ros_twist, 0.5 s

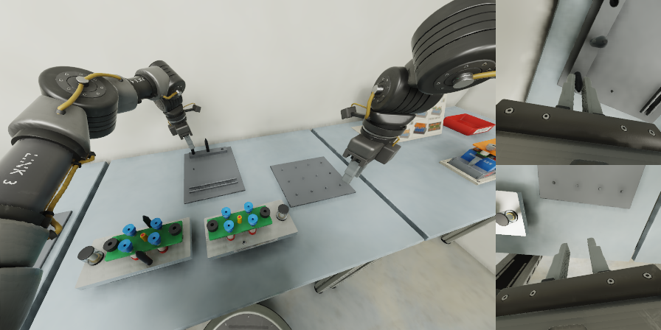R 431 -260 1044, 0 0 -100, 57 -82 0, 30. L 706 258 930, 7 -13 -99, -87 -49 0, 13. Base. Head 1 43. Camera 133 2 1352, 73 1 -68, 2 -100 0

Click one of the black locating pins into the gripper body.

right_twist: {linear: {x: 0.000, y: 0.000, z: 0.000}, angular: {x: 0.00, y: 0.00, z: 0.00}}
right_gripper: {position: 0.030}
left_twist: {linear: {x: -0.015, y: -0.010, z: 0.066}, angular: {x: 0.00, y: 0.00, z: 0.05}}
left_gripper: {position: 0.000}
cmd_vel: {linear: {x: 0.000, y: 0.000}, angular: {z: 0.000}}
head: {pan: 0.00, tilt: 0.00}
